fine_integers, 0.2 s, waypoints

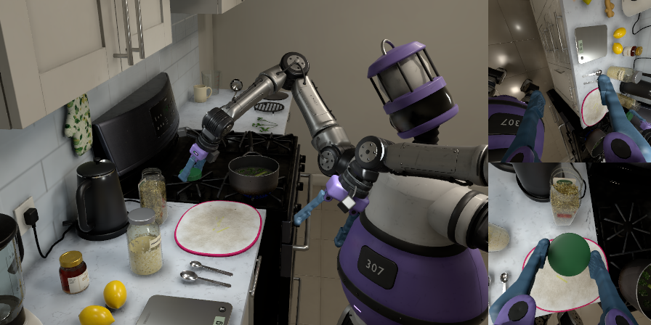R 368 -578 204, 21 -46 -86, -91 -41 0, 66. L 370 -15 280, 37 -32 -87, 67 -55 50, 90. Camera 1011 585 828, -54 -74 -41, -81 59 0
36844,-57838,20365,23391,-15147,6358,6566,36951,-1505,28001,24011,11293,2856,9027

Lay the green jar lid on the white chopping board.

34858,-55296,16650,22295,-16432,5925,5605,36990,-1498,27959,24012,11296,2861,9026
